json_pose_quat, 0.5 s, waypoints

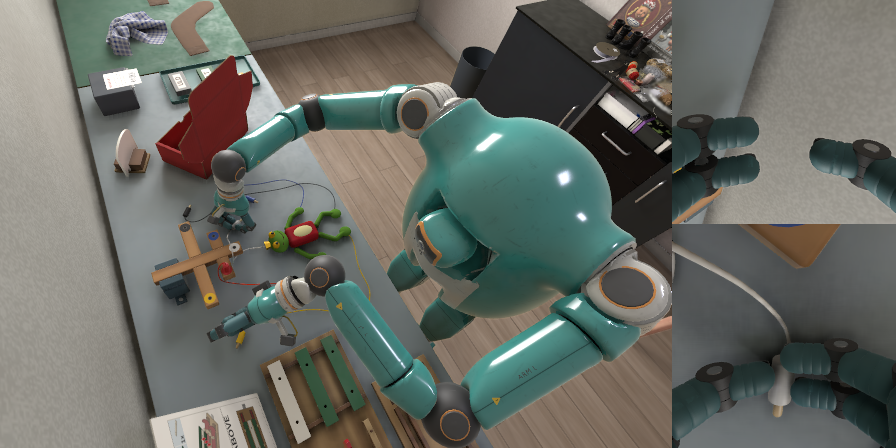R 446 -395 8, 9 1 -100, 55 -84 4, 5, tips 0 -14 130, 12 6 130, -12 11 131. L 588 -101 162, 84 -18 -51, 55 26 80, 26, tips 0 23 129, 12 -21 131, -12 -21 130. Base. Camera 569 133 865, -36 -39 -84, -83 54 11
{"right": {"position": [0.446, -0.395, 0.008], "rotation": [0.008, 0.957, 0.286, 0.045], "gripper": 0.005, "thumb": [0.000, -0.014, 0.130], "index": [0.012, 0.006, 0.130], "middle": [-0.012, 0.011, 0.131]}, "left": {"position": [0.588, -0.101, 0.162], "rotation": [0.435, 0.562, 0.665, 0.232], "gripper": 0.026, "thumb": [0.000, 0.023, 0.129], "index": [0.012, -0.021, 0.131], "middle": [-0.012, -0.021, 0.130]}, "base": [0.000, 0.000, 0.000]}

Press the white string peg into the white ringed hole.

{"right": {"position": [0.447, -0.393, 0.006], "rotation": [0.007, 0.944, 0.325, 0.049], "gripper": 0.026, "thumb": [0.000, -0.022, 0.129], "index": [0.012, 0.021, 0.131], "middle": [-0.012, 0.021, 0.130]}, "left": {"thumb": [0.000, 0.022, 0.129], "middle": [-0.012, -0.020, 0.130]}}
